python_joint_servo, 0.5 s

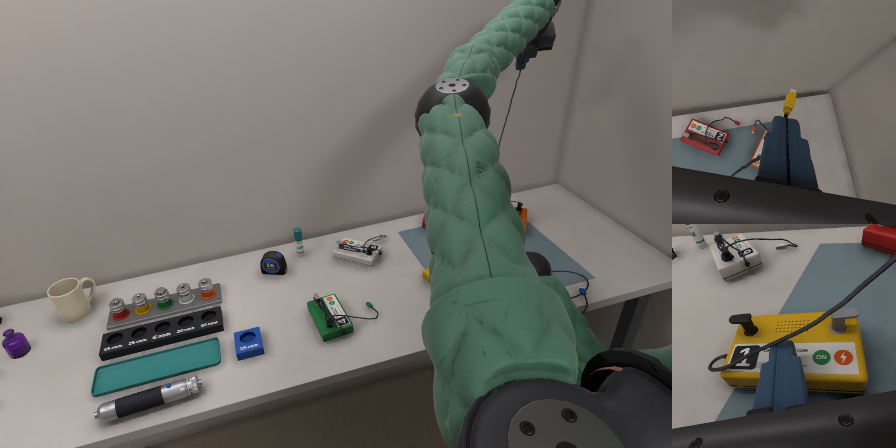R joints 8 -2 -4 109 26 -58 152, 813 -107 44, 78 44 -44, 49 -87 0, 0. L joints 100 -15 -83 37 74 -67 -146, 1022 -367 497, 55 -26 -79, -37 -93 5, 0. Torso joints 733. Camera -65 406 845, 82 -18 -54, -26 -96 -8
right.servo_j([0.138, -0.027, -0.069, 1.895, 0.461, -1.009, 2.657])
right.gripper.move(0.000)
left.servo_j([1.749, -0.269, -1.443, 0.644, 1.295, -1.168, -2.546])
left.gripper.move(0.000)
torso.move(0.733)

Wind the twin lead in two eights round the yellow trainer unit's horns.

right.servo_j([0.139, -0.027, -0.069, 1.886, 0.455, -1.018, 2.660])
left.servo_j([1.640, -0.218, -1.533, 0.771, 1.204, -1.056, -2.426])
